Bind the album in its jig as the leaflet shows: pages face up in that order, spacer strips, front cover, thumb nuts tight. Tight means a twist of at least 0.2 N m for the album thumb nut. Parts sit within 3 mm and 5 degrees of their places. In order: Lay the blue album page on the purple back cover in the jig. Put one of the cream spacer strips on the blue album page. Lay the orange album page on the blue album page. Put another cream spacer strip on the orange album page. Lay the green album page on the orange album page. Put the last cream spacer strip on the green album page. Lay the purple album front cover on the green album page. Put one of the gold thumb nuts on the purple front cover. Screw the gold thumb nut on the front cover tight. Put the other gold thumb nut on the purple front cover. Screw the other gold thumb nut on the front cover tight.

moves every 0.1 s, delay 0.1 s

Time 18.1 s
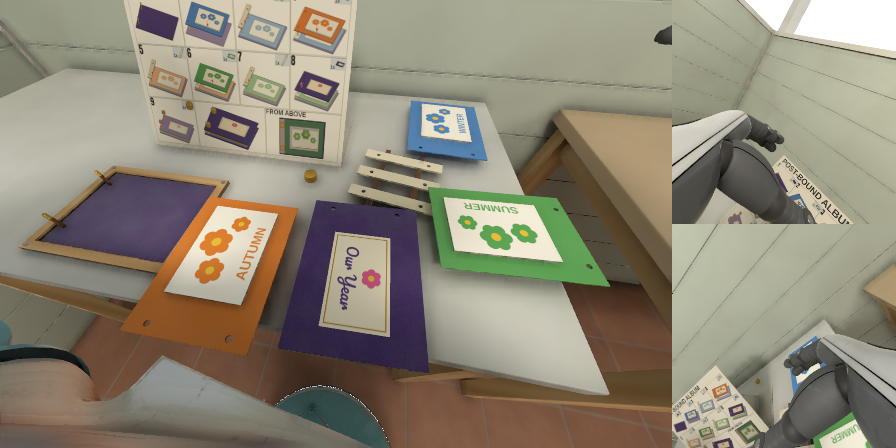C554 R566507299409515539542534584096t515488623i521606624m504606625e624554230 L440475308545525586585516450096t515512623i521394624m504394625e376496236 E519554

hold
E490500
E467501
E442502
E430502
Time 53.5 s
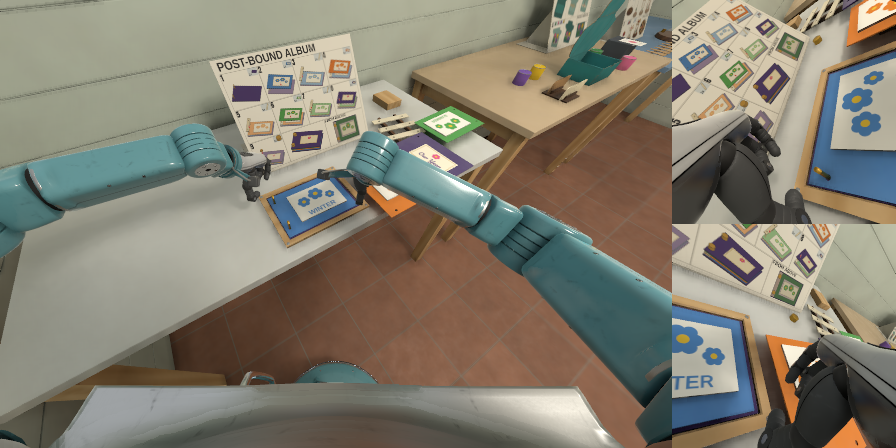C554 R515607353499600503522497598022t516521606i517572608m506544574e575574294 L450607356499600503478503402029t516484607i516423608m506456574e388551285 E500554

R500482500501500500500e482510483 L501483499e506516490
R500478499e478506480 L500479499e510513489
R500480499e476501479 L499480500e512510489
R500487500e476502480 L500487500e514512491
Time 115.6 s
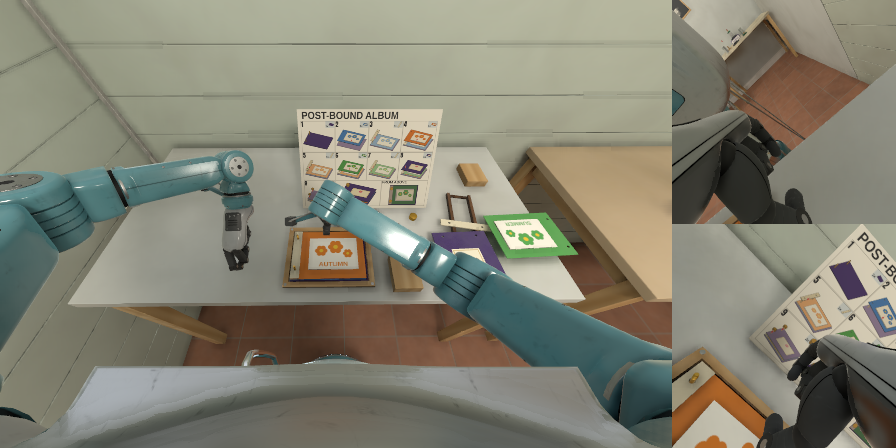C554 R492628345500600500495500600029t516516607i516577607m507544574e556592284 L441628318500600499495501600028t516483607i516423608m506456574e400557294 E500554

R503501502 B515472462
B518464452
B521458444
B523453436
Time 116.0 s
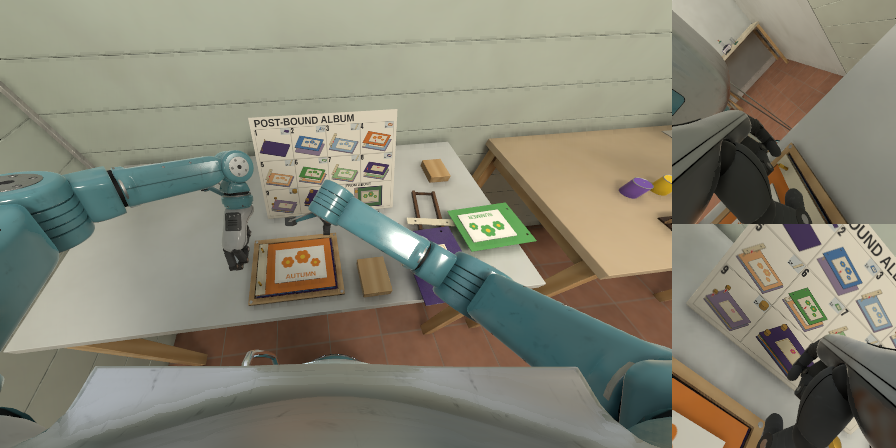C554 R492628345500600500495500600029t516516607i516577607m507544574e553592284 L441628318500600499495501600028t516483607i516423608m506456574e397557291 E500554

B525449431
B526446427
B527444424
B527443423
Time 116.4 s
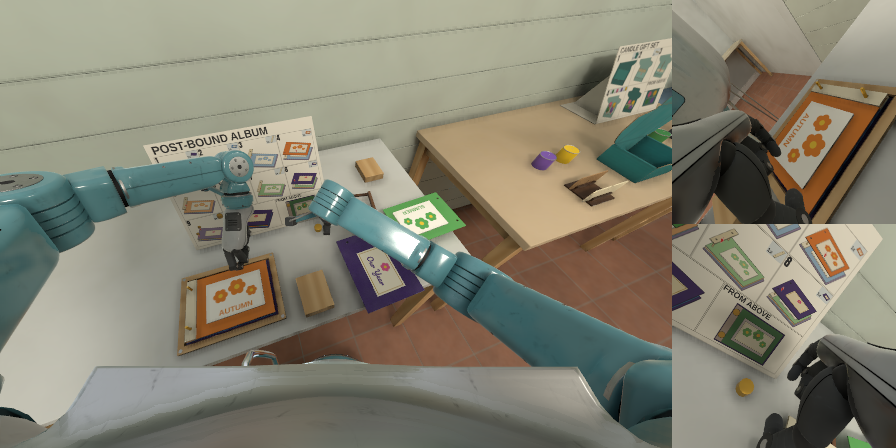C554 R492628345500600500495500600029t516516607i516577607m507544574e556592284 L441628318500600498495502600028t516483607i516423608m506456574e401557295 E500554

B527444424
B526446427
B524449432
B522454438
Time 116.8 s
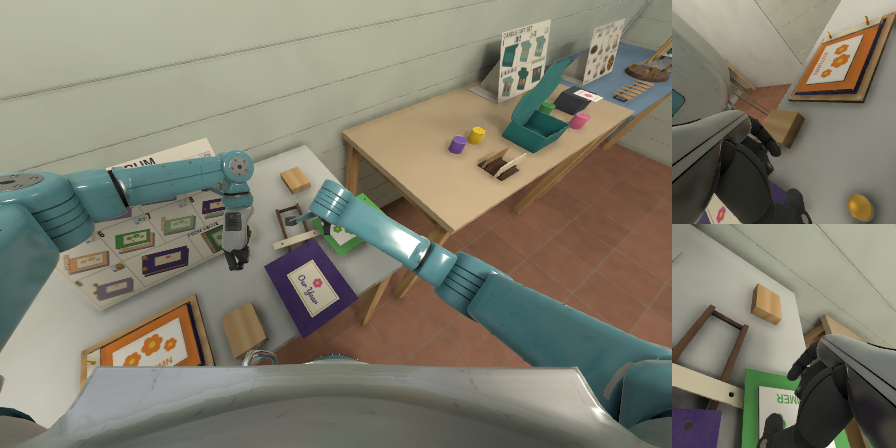C554 R492628345500600500495500600029t516516607i516577607m507544574e551592284 L441628318499600498495502600028t516483607i516423608m506456574e396557290 E500554

B520460445
B518467453
B514474463
L499500499 B510481474
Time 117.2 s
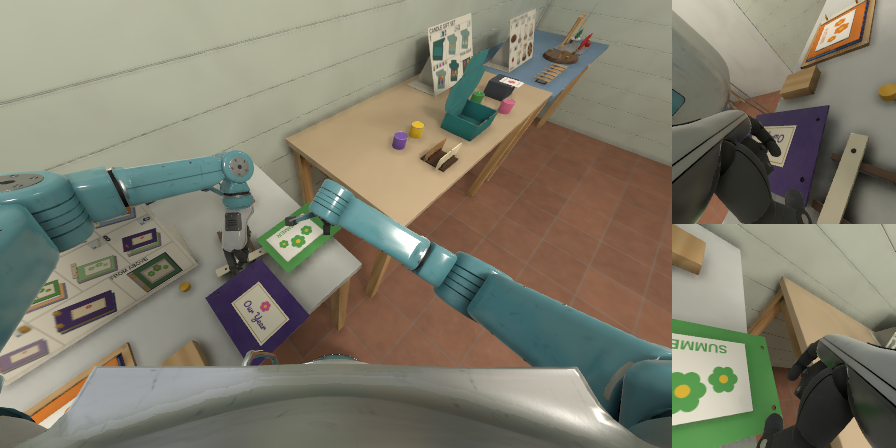C554 R491628345499600500495500600029t516516607i516577607m507544574e553592284 L441628318499600498495502600028t516483607i516423608m506456574e398557292 E500554

B506489486
hold
hold
hold
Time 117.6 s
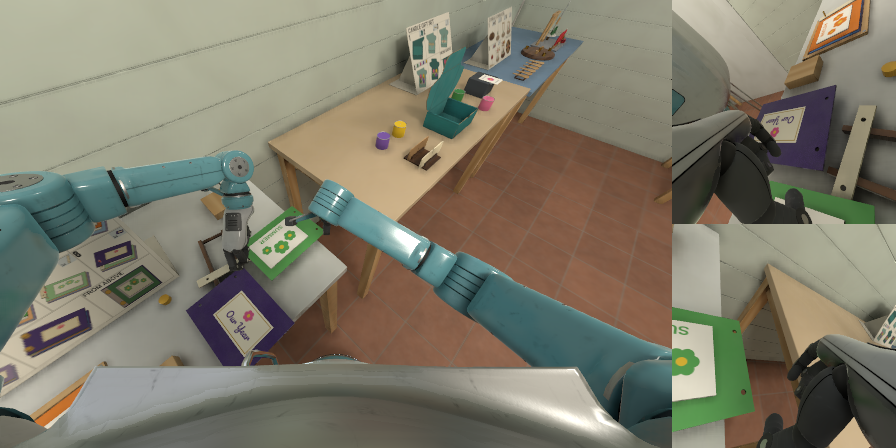C554 R492628345500600500495500600029t516516607i516577607m507544574e556592284 L441628318499600498495502600028t516483607i516423608m506456574e401557295 E500554

hold
hold
hold
hold
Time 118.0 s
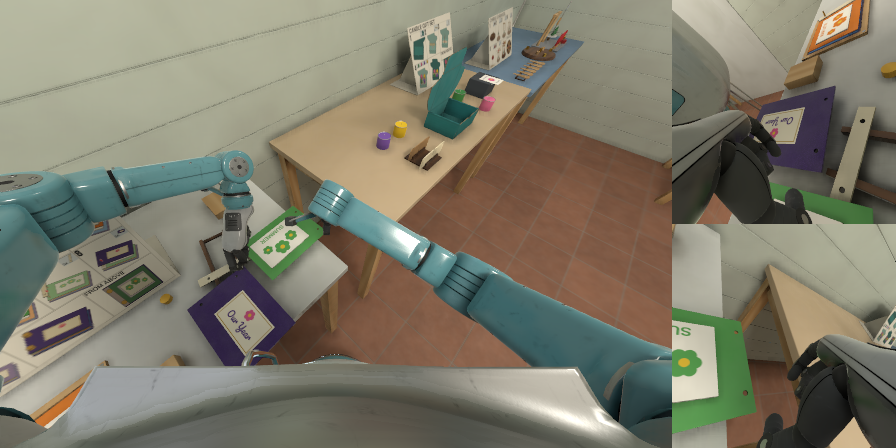C554 R492628345500600500495500600029t516516607i516577607m507544574e556592284 L441628318500600499495501600028t516483607i516423608m506456574e401557295 E500554

L493500508
L487500517
L482501523
L480501525501500500500
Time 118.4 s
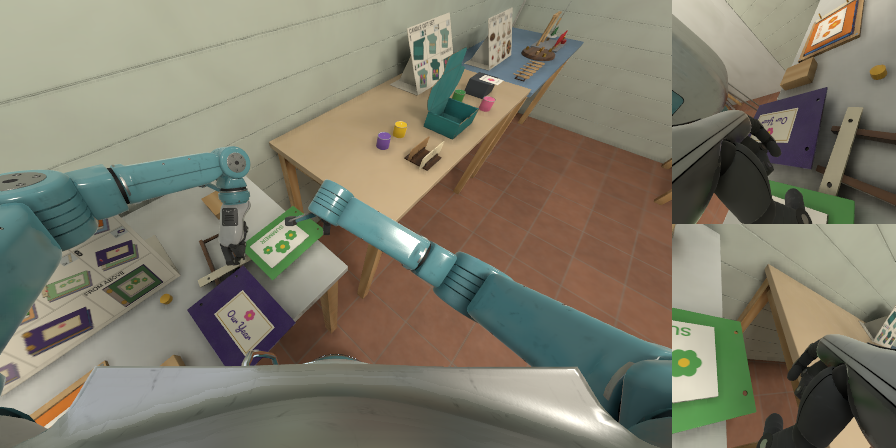C554 R492628345500600500495500600029t516516607i516577607m507544574e556592284 L436628324500600498495502600028t516483607i516423608m506456574e402557296 E500554

L483500522
L487500517
L493500509
hold
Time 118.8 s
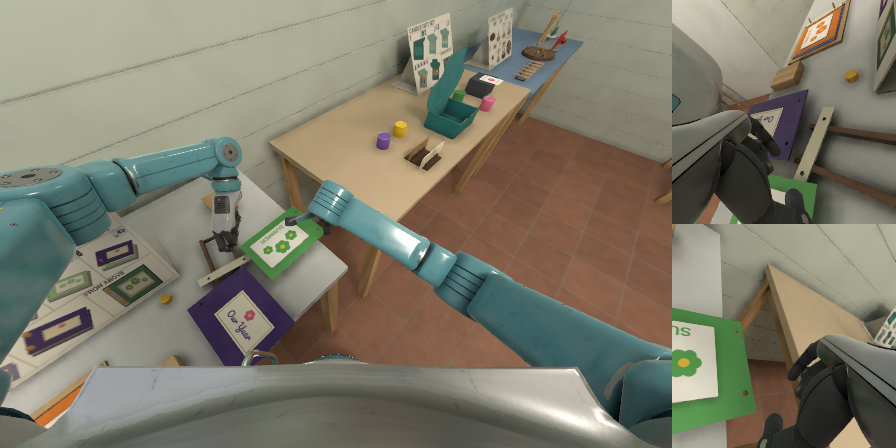C554 R492628345500600500495500600029t516516607i516577607m507544574e556592284 L431628331500600499495501600028t516483607i516423608m506456574e405557297 E500554

L500500500
hold
R500502500 L500502500
R498509499 L501510500
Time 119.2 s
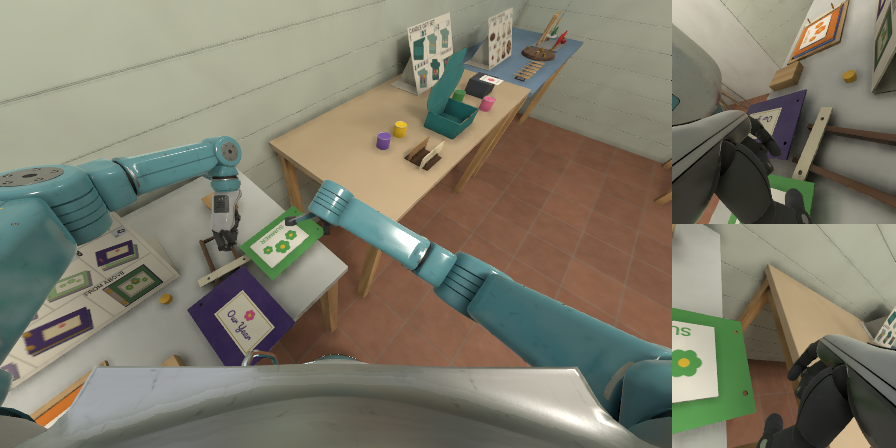C554 R492629345500600500495500600029t516516607i516577607m507544574e556592284 L431628331500600499495501600028t516483607i516423608m506456574e406557298 E500554

R496518498 L503519500
R496525498 L503525500
R496528498500499500500 L503528499
R497524499 L502524499
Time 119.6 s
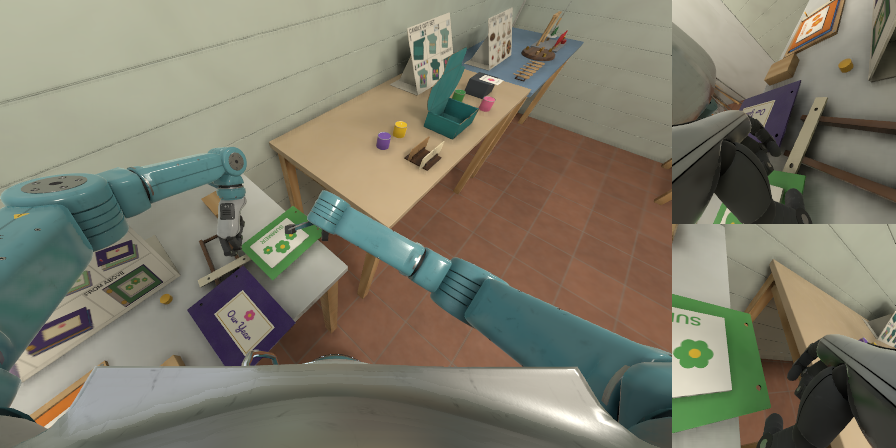C554 R490638345500600500495500600029t516516607i516577607m507544574e554594281 L432638331500600499495501600028t516483607i516423608m506456574e411562298 E500554

R499518499 L500518500
R500510500 L500510500
hold
R500500500
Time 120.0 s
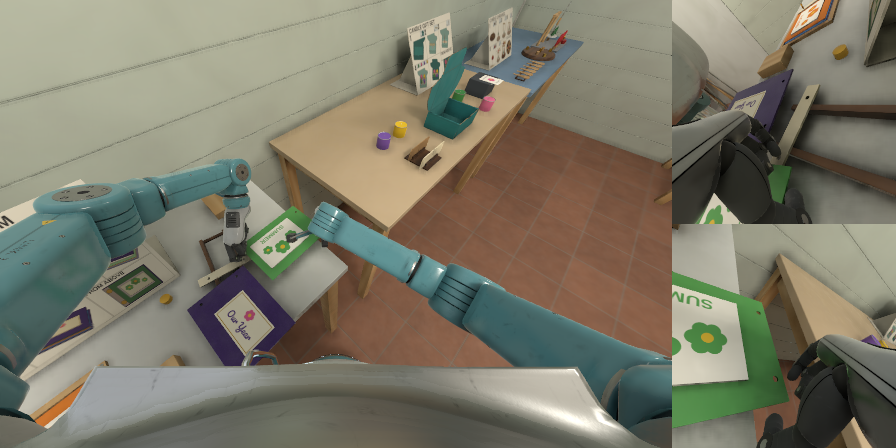C554 R490643345500600500494500600029t516516607i516577607m507544574e553595280 L432643331500600499495501600028t516483607i516423608m506456574e413565298 E500554

hold
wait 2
R496500500t501505499i501495500 L503500501t500494500i500506500
R493500500t501511499i501489500 L507500501501499500500t501489500i501511500
R494500500t501512500i501488500 Lt501489500i501512500
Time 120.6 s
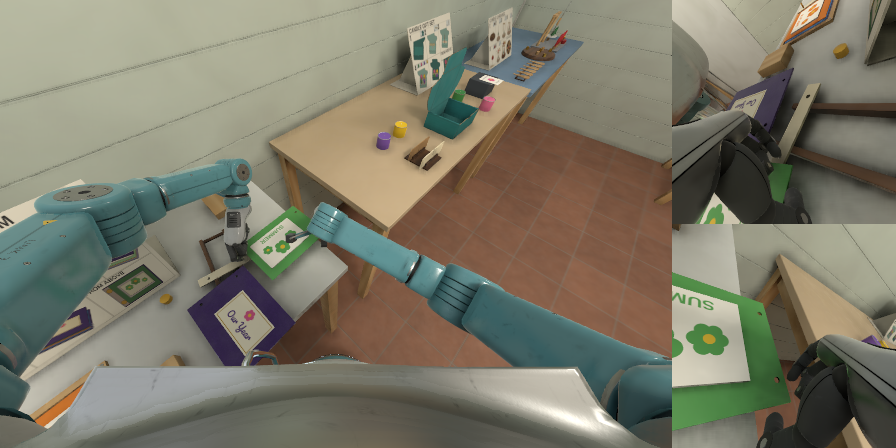C554 R488643344500600500494500600023t517521606i517573607m507544574e552595280 L433643331500600500494500600021t516479607i517428608m506456574e414565298 E500554

Rt501509500i501488500 L502500500t501492500i501512500
Rt500497500i500499499 Lt498504499i500501499
Rt501499498i501498497m500500498 Lt498503499i501501498m500500498
Ri500499498m500500497 Lm500500497
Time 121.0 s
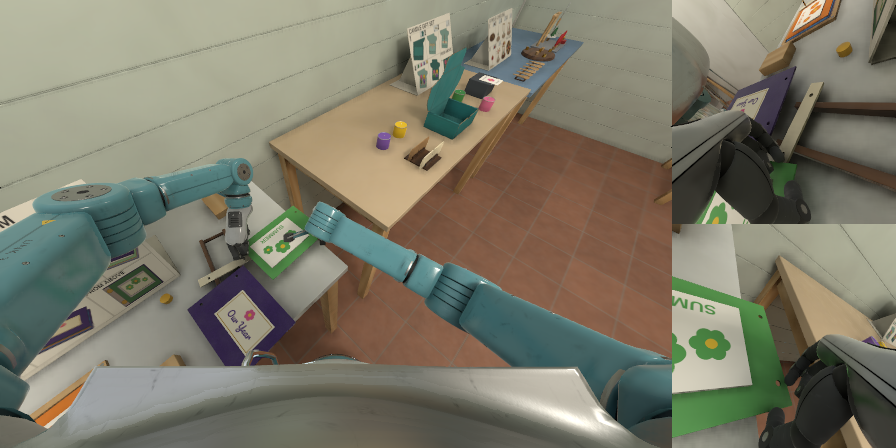C554 R488643345500600500495500600020t516522607i517569608m507544574e552595281 L433643331499600500494500600017t518477607i517432608m506456574e413565298 E500554

Rt501504499i501496499m500500497 Lt499496499i500504499m500500497
R498499499m500500497 L501499500m500500497
R498494499 L501494500m500500497e498493502
R499487499m500500497 L503487500m500500497
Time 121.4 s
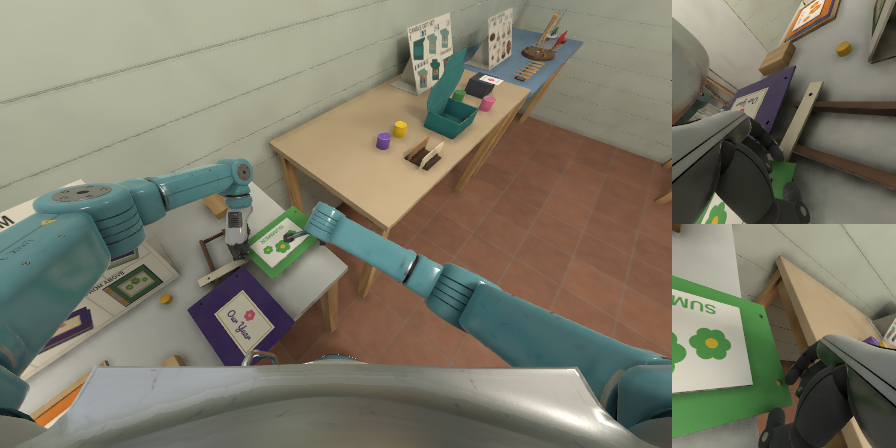C554 R488643345500600500494500600019t516522607i517569607m507544570e552595280 L433643331499600500494500600017t517477606i517432608m506456570e413565298 E500554

R506481499500496500500 L511481494500497499500t500498499
R513480499500492500500 L521480487500492499500
R521485500499488500500 L532485479500488500500
R526492500499485500500e538496503 L540492474499485500500
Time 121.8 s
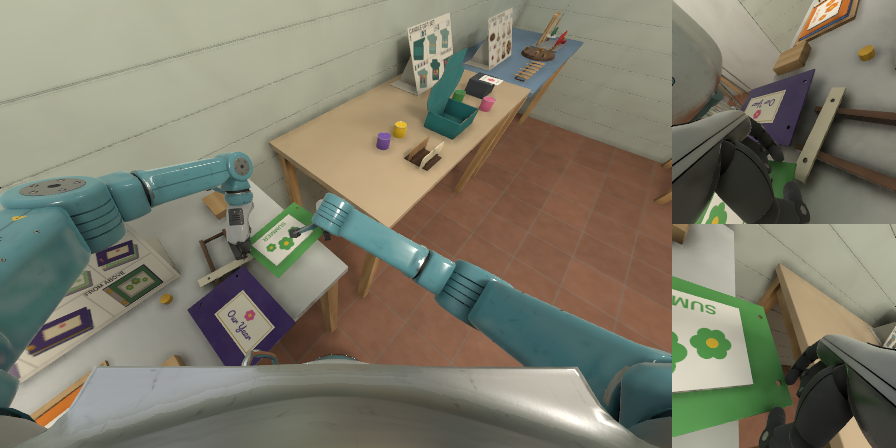C554 R494635345500600500485500599019t516523607i517570608m507544567e560594282 L441635326500600501484499599017t517476607i517432608m506456568e407561297 E500554

R528497499500483501500 L544496472499483500500
R528499498500483501500 L545498472500483499500
R527500498499483500500 L546499472500483499500e498505497
R525500498499483500500 L546500473499483499500e502505499
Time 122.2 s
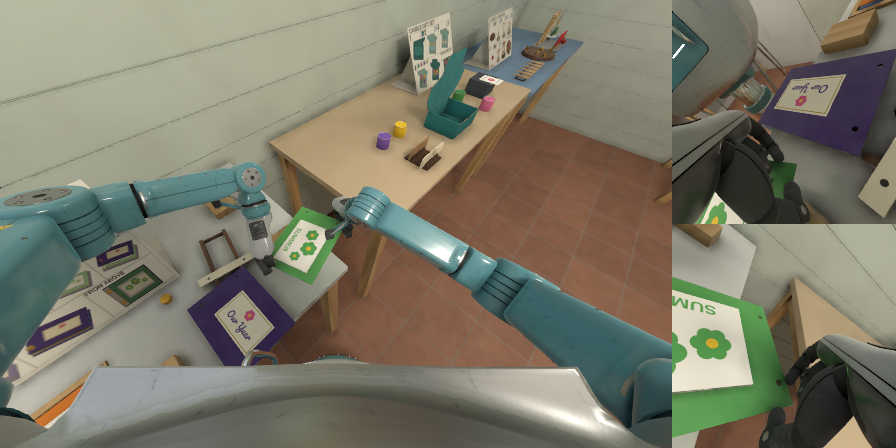C554 R505634345500600500465500594019t516523607i517570608m507544567e573593282 L456634316500600500464499593017t517476607i517432608m506456568e404563295 E500554

R525500497500483500500 L547500474499484499500e505506500
R524500496500483500500 L548500474500484499500
R523500495500484500500 L548499475500483500500
R522500495499484500500 L547499477500483500500
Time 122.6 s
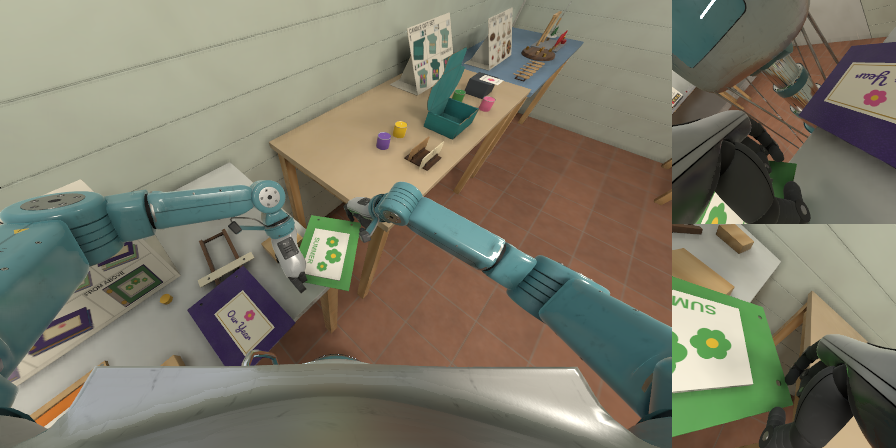C554 R516635344500600500444500583019t516523607i517570608m507544567e586589280 L476635304500600500444500583017t518476607i517432608m506456568e406565294 E500554

R522501494499484500500 L548500478500484499500
R522501493500484500500 L548500479500484499500e520507505
R521501492500484500500 L549500479500484499500e523506506
R521501492499484500500 L549499480500484499500
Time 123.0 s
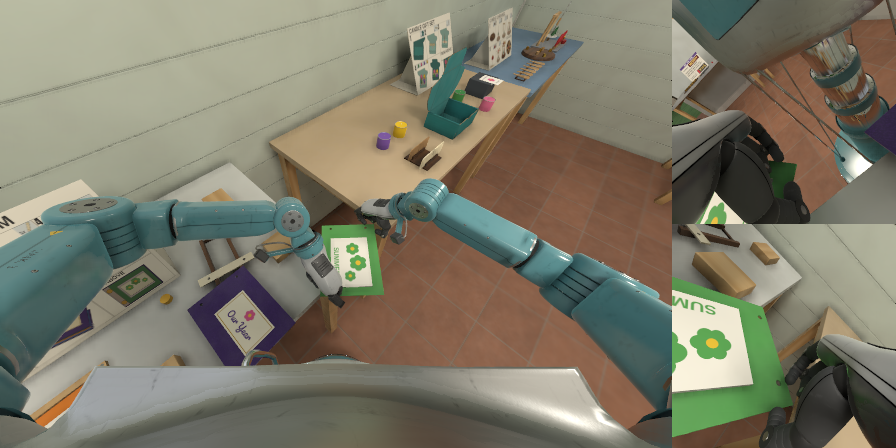C554 R525635342500600501426500568019t516523607i517570608m507544567e596584279 L495635295499600500426500568017t517476607i517432608m506456568e412569296 E500554

R520501491499484501500 L549500481500484500500
R520500491500484501500 L549500482500483500500
R520501490500484500500 L550500483500483499500
R520501489499484499500 L549499484500484499500
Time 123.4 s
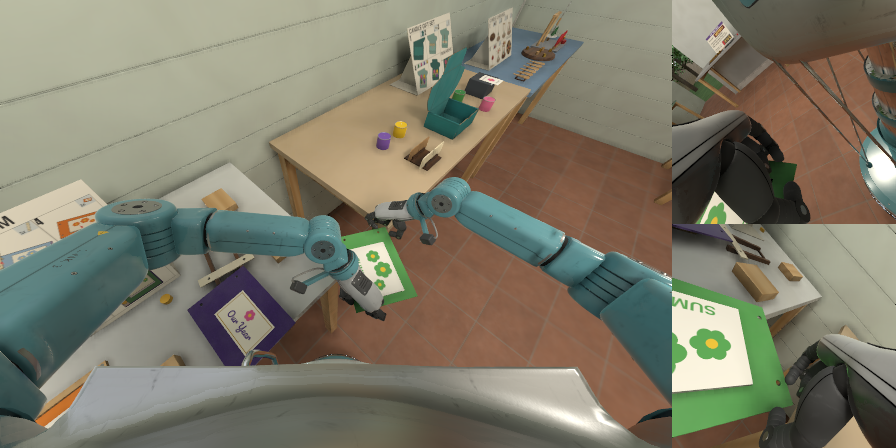C554 R534635339499600500413499549019t516523607i517570608m507544567e603580277 L516635286499600500413500549017t517476607i517432608m506456568e425573298 E500554

R518501489499485500500 L546499486500485499500
R516501489500486500500 L542500488501486499500
R513501491500489500500 L533500491501489500500
R509501493500492500500 L524500494500492500500
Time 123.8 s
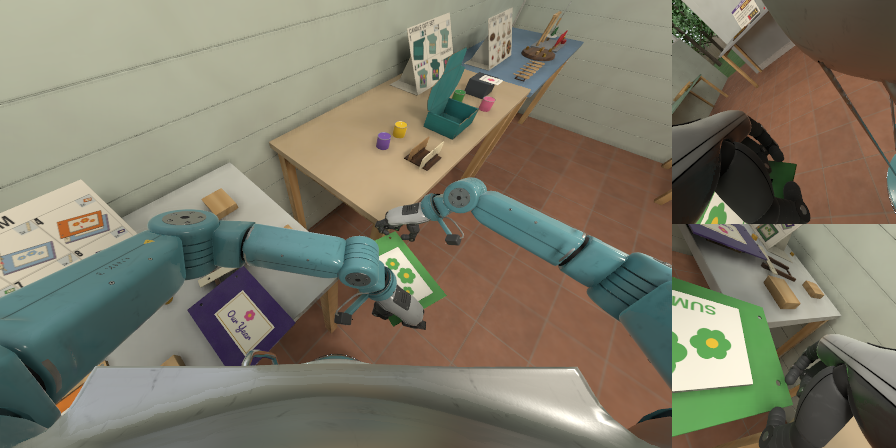C554 R541635336500600500405500530019t516523607i517570608m507544567e607577275 L534635279500600500405500531017t517476607i517432608m506456568e440577296 E500554

R505501495i501494499 L513500498
hold
R500500499
hold
hold
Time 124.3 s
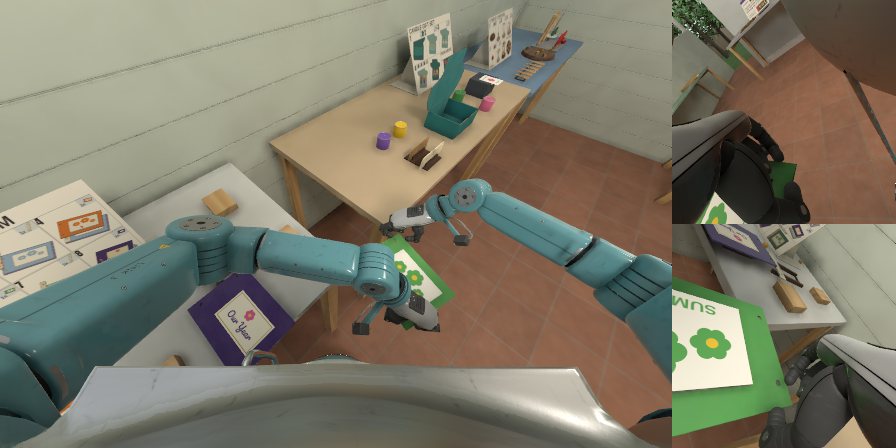C554 R543635334499600500403499526019t516523607i517569609m507544567e609576274 L539635278500600499403500526017t517476607i517432608m506456568e445579295 E500554

B500501503
B501501509
B501502515
B502503520
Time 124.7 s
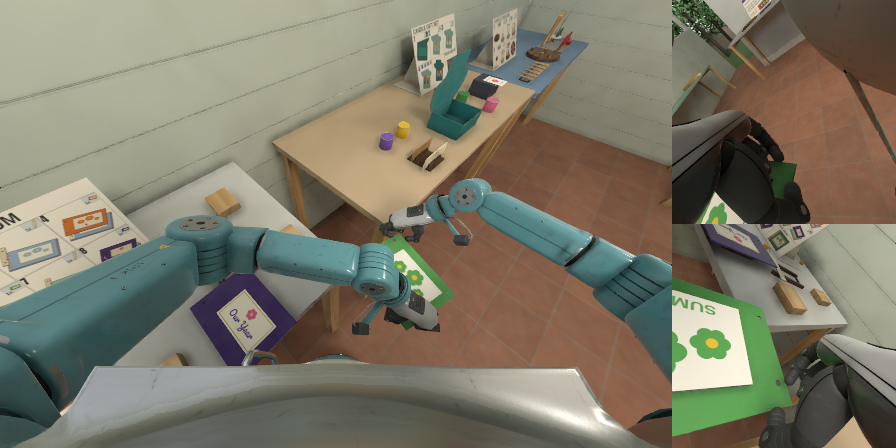C554 R543635335499600500403499526019t516523607i517569609m507544567e609576274 L539635278500600499403500526017t517476607i517432608m506456568e446579295 E500554

B503504526
B503505532
B503505538
B504506543
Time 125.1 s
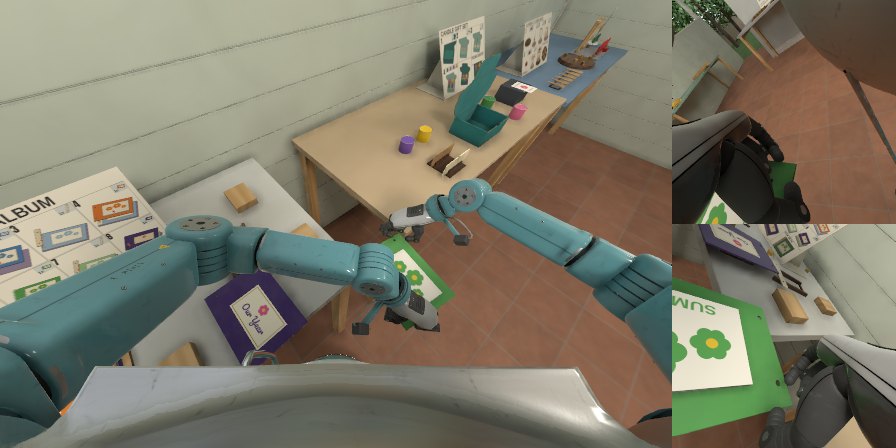C554 R543635334499600500403499526019t516523607i517569609m507544567e609576274 L539635278500600499403500526017t517476607i517432608m506456568e445579295 E500554

B505507548
B505508553
B505508557
B506509561
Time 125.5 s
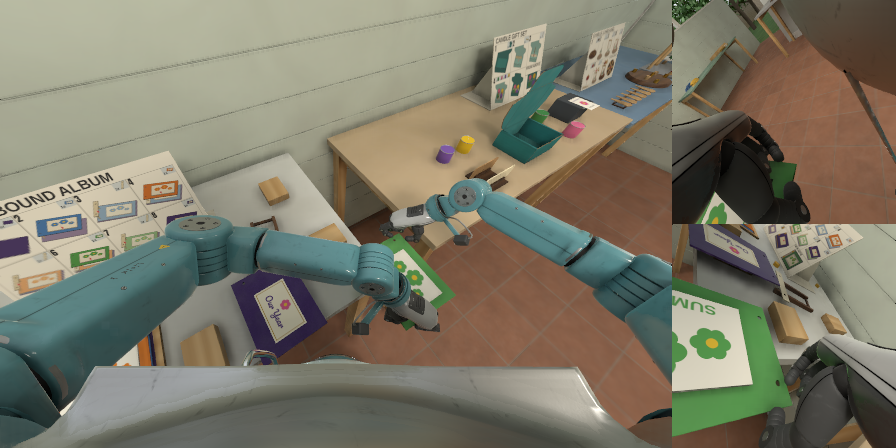C554 R543635334499600500403499526019t516523607i517569609m507544567e609576274 L539635278500600499403500526017t517476607i517432608m506456568e445579295 E500554

B506510565
B506510569
Lt498498498i501504499 B507510573
B507511576
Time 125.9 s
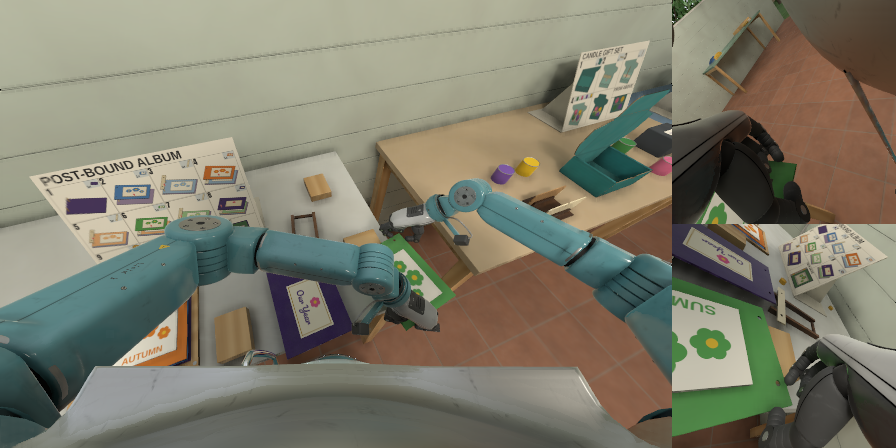C554 R543635334499600500403499526019t516523607i517569609m507544567e611576271 L539635278500600499403500526017t517476607i517432608m506456568e448579296 E500554

B507512578
B507512579
B507512581
B507512583
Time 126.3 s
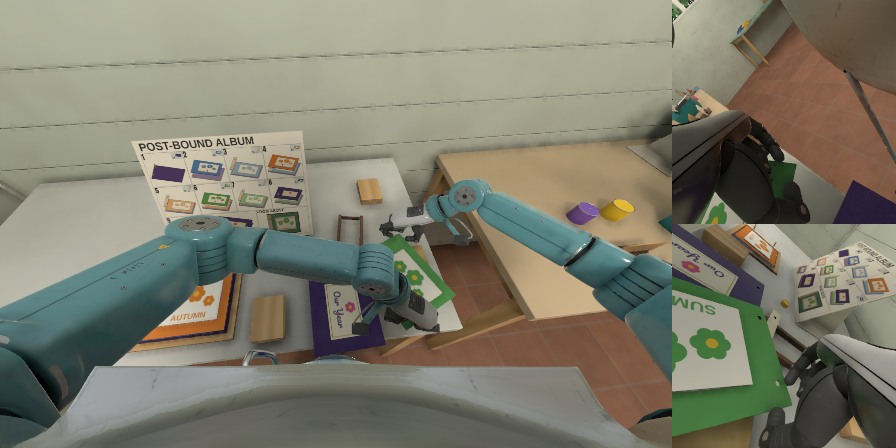C554 R543635335499600500403499526019t516523607i517569609m507544567e611576270 L539635278500600499403500526017t517476607i518432608m506456568e448579296 E500554

B508512584
B508512584
B508512583
B507512583
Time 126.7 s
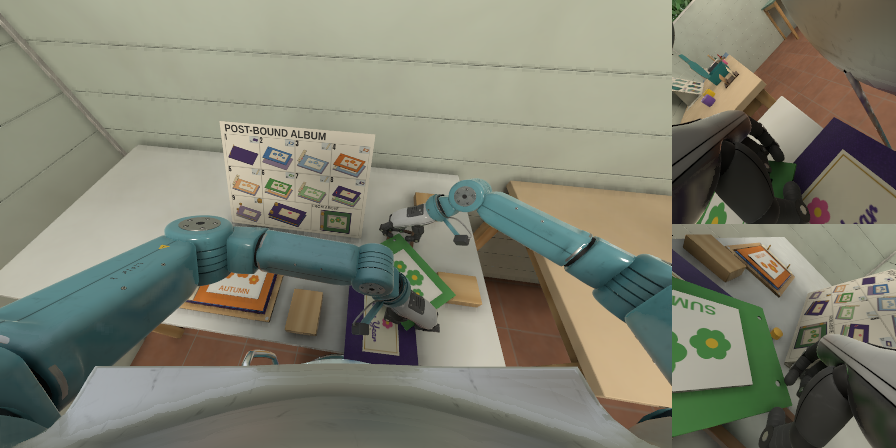C554 R543635334499600500403499526019t516523607i517569609m507544567e611576270 L539635278500600499403500526017t517476607i518432608m506456568e448579296 E500554

B507512582
B507512581
B507512579
B507512577
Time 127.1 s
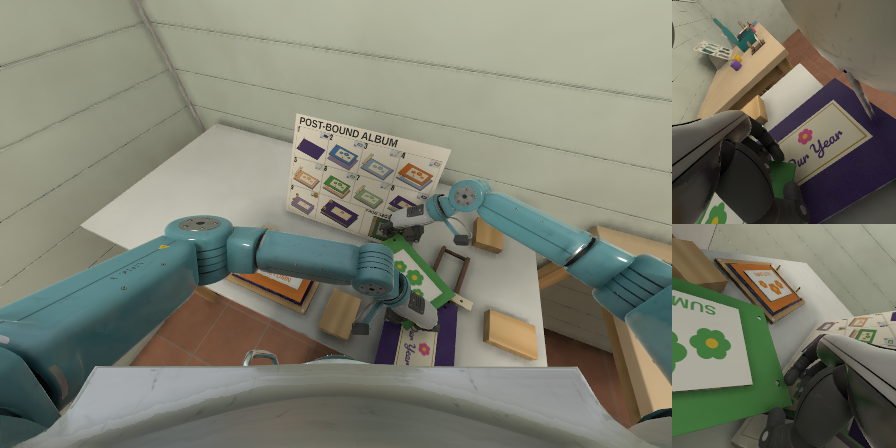C554 R543635334499600500403499526019t516523607i517569609m507544567e608576274 L539635278500600499403500526017t517476607i518432608m506456568e445579295 E500554

B507511574
B507510571
B506510568
B506509564
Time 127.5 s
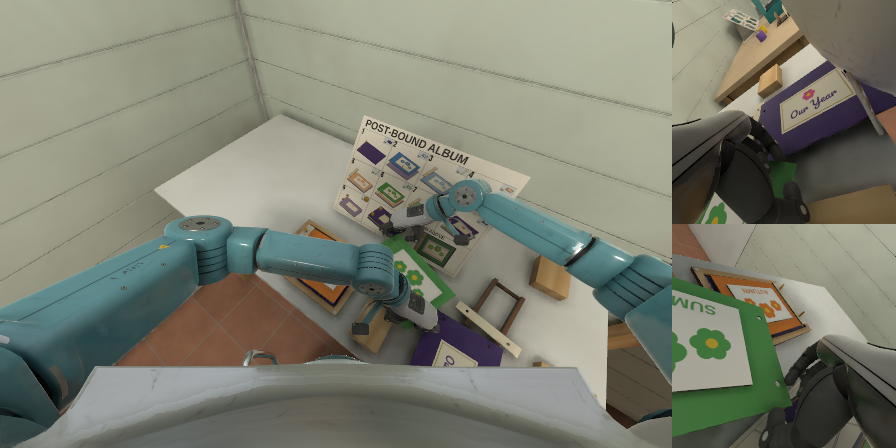C554 R543635335499600500403499526019t516523607i517569609m507544567e610576271 L539635278500600499403500526017t517476607i518432608m506456568e448579296 E500554

B506509560
B505508556
B505507551
B504506546
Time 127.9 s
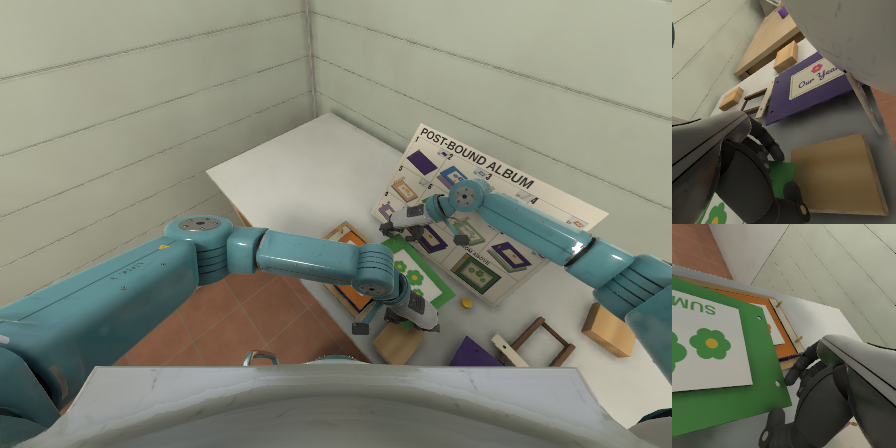C554 R543635334499600500403499526019t516523607i517569609m507544567e610576272 L539635278500600499403501526017t517476607i518432608m506456568e447579295 E500554

B504506541
B503506536
B503505530
B503503524
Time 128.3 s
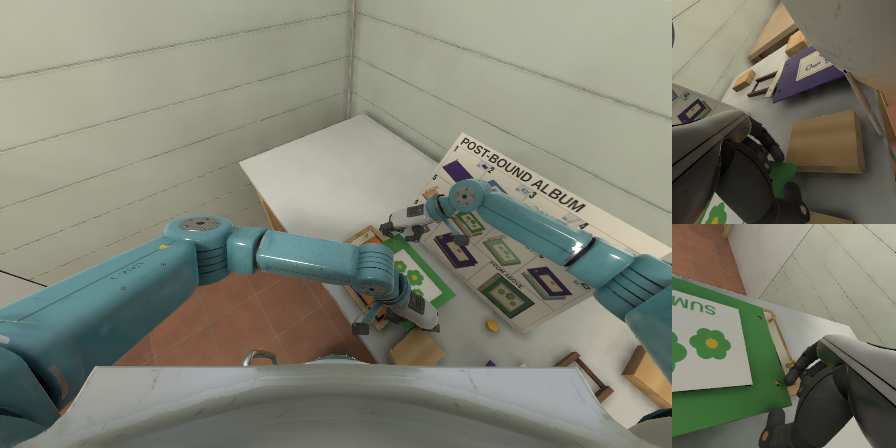C554 R543635335499600500403499526019t516523607i517569609m507544567e609576274 L539635278500600499403501526017t517476607i518432608m506456568e445579295 E500554

B502502519
B501502513
B500501506
hold
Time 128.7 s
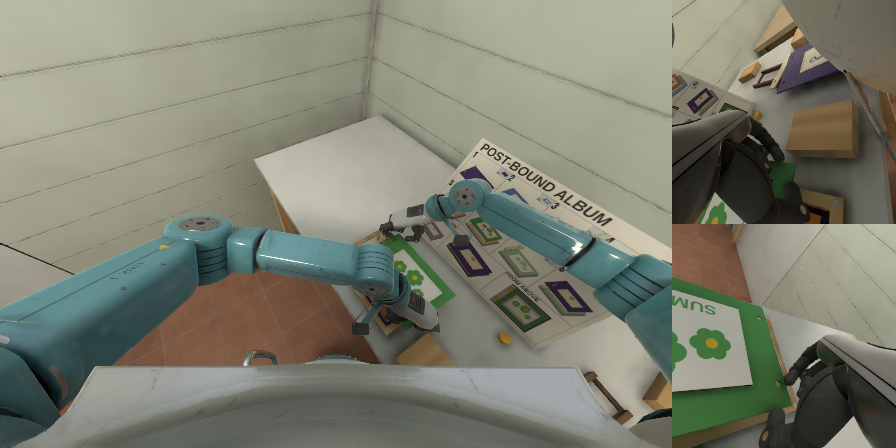C554 R543635335499600500403499526019t516523607i517569609m507544567e609576274 L539635278500600499403500526017t517476607i518432608m506456568e445579295 E500554

hold
hold
hold
hold
